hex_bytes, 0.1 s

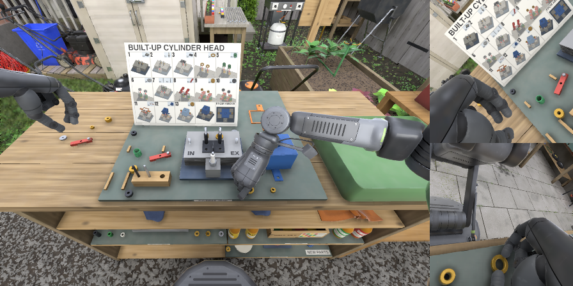R 100 483 255, 0 100 0, -65 0 -76, 10, tips 18 29 107, 18 64 108, 6 44 65, -10 41 59, -21 40 53. L -332 253 298, 0 100 0, -26 0 -97, 12, tips 14 -33 125, 24 -60 126, 6 -60 125, -10 -40 66, -21 -39 60. Base. Head 0 45. Camera 495, 0 73 68, 100 0 0

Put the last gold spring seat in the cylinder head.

7E87FD77C800800800FFF7F480D7F57FD7FE7F38008037EC8018087F3800800800800800800800800800E00800800800800800800800800800800800800800800800800800800800800
